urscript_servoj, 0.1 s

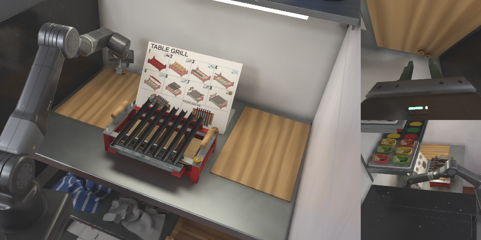R joints 6 63 41 21 41 147, 877 -102 106, 60 16 -78, -26 97 0, 40. Torso joints 470. Base. Camera -566 -554 982, 78 8 -62, 15 -99 6
servoj([0.1125, 1.0973, 0.7202, 0.3592, 0.7169, 2.5666])
rq_move(162)
set_torso([0.470])
set_base([0.000, 0.000, 0.0000])

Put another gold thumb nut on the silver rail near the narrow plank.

servoj([0.1045, 1.1524, 0.6695, 0.3689, 0.6876, 2.5612])
set_base([0.000, 0.000, 0.0001])
